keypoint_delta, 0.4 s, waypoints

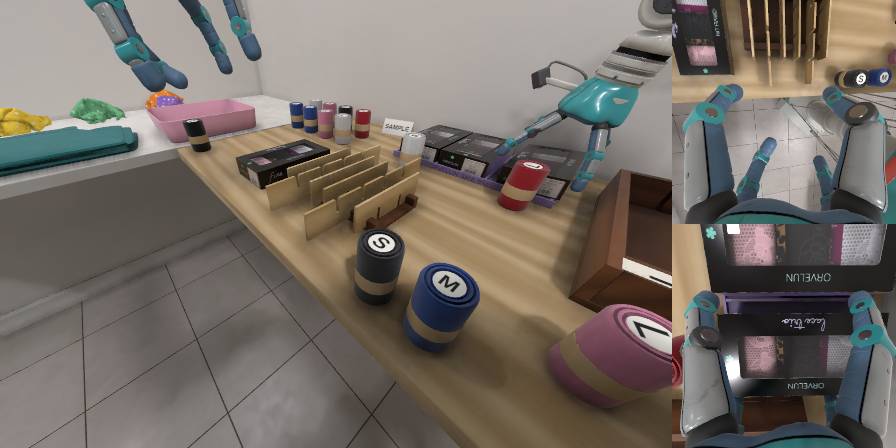R 382 161 394, -12 98 16, 99 13 -4, 126, tips 0 -84 117, 83 0 117, 0 83 117, -83 0 117. L -137 15 265, 26 96 -1, 96 -26 -5, 68, tips 0 60 123, 63 0 123, 0 -22 123, -62 0 123. Base. Camera 213, 0 62 79, 100 0 0

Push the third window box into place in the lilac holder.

R493502508496497504495502505t500500500i500500499m500501500r500500500 L499500500496501501505499500t500500500i500500500m500501500r500500500 B500500500
